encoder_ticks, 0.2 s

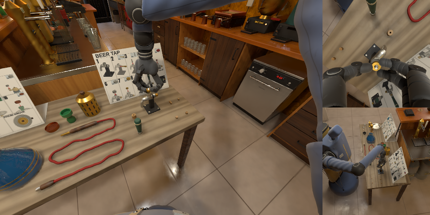R joints 119 13 -105 107 -74 24 113, 665 89 140, 0 0 -100, 33 94 0, 12, tips 0 -20 158, 15 15 160, -15 12 160. Torso joints 482. Head 2 45. Camera 138 1 540, 71 3 -71, 4 -100 0
3399,2195,852,3263,1209,2320,3331,12,0,-20,158,15,15,160,-15,12,160,482,2073,2557

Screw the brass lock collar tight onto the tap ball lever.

3379,2199,876,3263,1183,2308,3618,0,0,-16,156,15,9,157,-15,8,158,481,2073,2557
